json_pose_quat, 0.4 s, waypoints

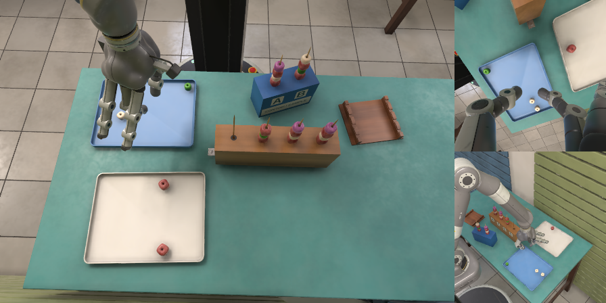R 482 -51 958, 4 -1 -100, 96 -28 4, 30, tips 0 -28 175, 30 125 157, 0 25 178, -30 124 157. Base. Camera 797 184 1512, -36 -5 -93, -17 98 1
{"arm": {"position": [0.482, -0.051, 0.958], "rotation": [0.016, 0.799, 0.601, 0.016], "gripper": 0.030, "thumb": [0.000, -0.028, 0.175], "index": [0.030, 0.125, 0.157], "middle": [0.000, 0.025, 0.178], "ring": [-0.030, 0.124, 0.157]}, "base": [0.000, 0.000, 0.000]}

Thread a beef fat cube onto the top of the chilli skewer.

{"arm": {"position": [0.469, -0.171, 0.860], "rotation": [0.023, 0.857, 0.514, 0.013], "ring": [-0.030, 0.124, 0.158]}}
